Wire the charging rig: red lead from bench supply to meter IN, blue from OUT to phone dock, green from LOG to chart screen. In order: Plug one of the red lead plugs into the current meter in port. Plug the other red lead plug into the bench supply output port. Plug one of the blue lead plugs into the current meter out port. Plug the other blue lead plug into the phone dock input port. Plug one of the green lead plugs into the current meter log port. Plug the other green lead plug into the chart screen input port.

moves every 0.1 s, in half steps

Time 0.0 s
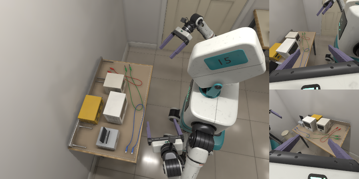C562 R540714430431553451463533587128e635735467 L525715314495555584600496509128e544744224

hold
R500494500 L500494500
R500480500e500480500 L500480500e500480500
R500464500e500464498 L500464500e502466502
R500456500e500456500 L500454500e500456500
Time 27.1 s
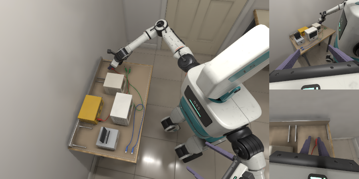C562 R436778451449583521538500593028e535691462 L561701271441555560569496572128e633730215

R516532522
R506514508
R502504504
hold
hold
R498504498
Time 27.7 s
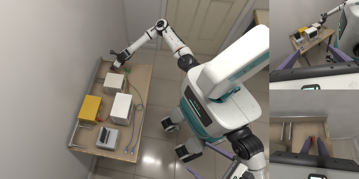C562 R439782454448583522538500592028e536691462 L561701271441555560569496572128e633730215

R496506498
R496508500
R496510500
R498514500
R500518500
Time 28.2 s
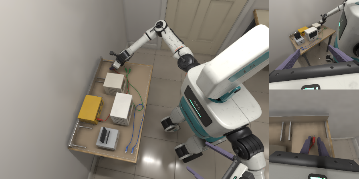C562 R438785453448583521538500592028e534692462 L561701271441555560569496572128e633730215

R500516500
R500514500
R500510500
R500508500
hold
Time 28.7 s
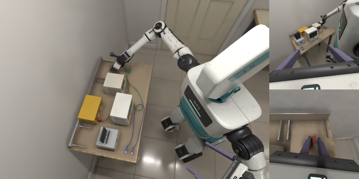C562 R438788453448583521538500592028e533693461 L561701271441555560569496572128e633730215

hold
R502502500500500500472
hold
hold
hold
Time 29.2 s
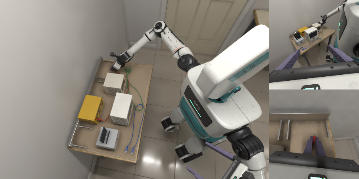C562 R438788453448583521538501592012e533693461 L561701271441555560569496572128e633730215

hold
hold
R498500500
R498492500
R500482500
R500470500
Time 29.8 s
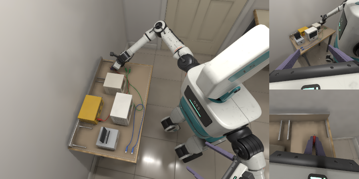C562 R438786453448583522538500592011e534693461 L561701271441555560569496572128e633730215

R498466500
R498478500
hold
hold
hold
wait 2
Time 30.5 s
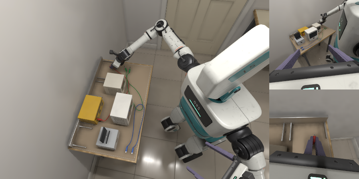C562 R438782453448583521538500592011e535691462 L561701271441555560569496572128e633730215

R518492490496498500500
R538482477490496500500e534476513
R559474463484492500500e554466517
R575472451480488500500e568460517
R585476443476486500500e574456513
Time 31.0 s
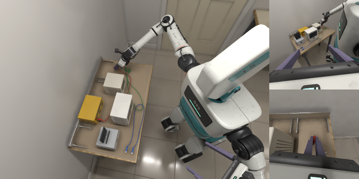C562 R450777446447584510533510594011e547684465 L561701271441555560569496572128e633730215

R587482439474484498500
R585488435474484498500
R585492431474484498500
R581496425474484498500
R573500419474486498500
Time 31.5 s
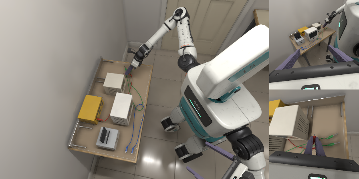C562 R473773428447583482520532593011e564673466 L561701271441555560569496572128e633730215

R553508413476490500500
R531516414478494504500
R503522418484498506500
R483526426490504508500
R477526438494506508500
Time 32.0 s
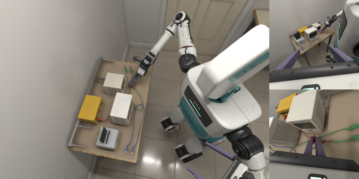C562 R479778406445576467515548586011e565685468 L561701271441555560569496572128e633730215

R479522456498508508500
R486514476500506506500
R494504490
hold
hold
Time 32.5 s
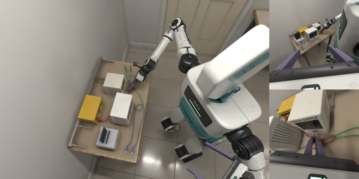C562 R475781399440574468516550585011e562695468 L561701271441555560569496572128e633730215

hold
hold
R498500502500502502500
R494500502
R492498502498500502500
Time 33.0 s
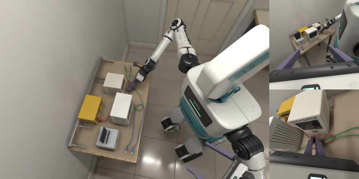C562 R475781399439573469516550585011e562695468 L561701271441555560569496572128e633730215

R490498502
R490498504
R490500502
R490500500
R488500500
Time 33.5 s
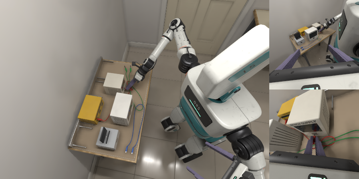C562 R472780400439573468516550585011e560695468 L561701271441555560569496572128e633730215

R488500502
R488498504
R486498504
R484498504502502504500
R482498504
